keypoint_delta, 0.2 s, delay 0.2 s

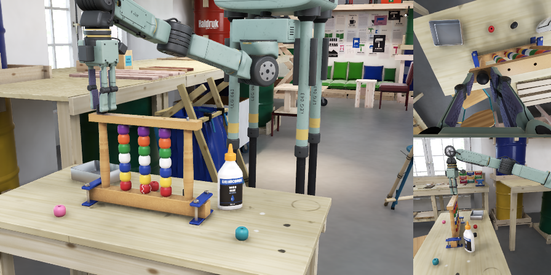R -254 159 1061, 0 100 1, 81 1 -58, 34. Camera 414, 0 23 97, 100 0 0

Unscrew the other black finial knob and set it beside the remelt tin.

R500502499510500517491500485
